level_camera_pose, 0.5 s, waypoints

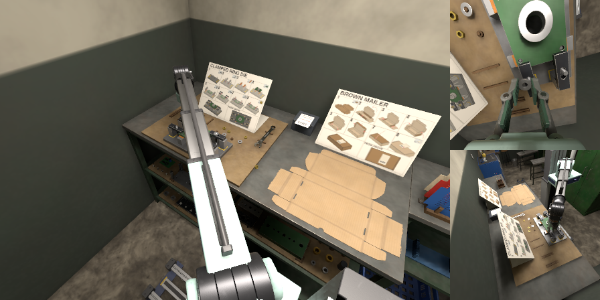R -198 650 941, 1 100 0, -76 1 -64, 23. Base. Camera 792, 0 70 72, 100 0 0
R451662485501600500424501436023 B500500500

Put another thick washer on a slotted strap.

R448664485500600500424500436013
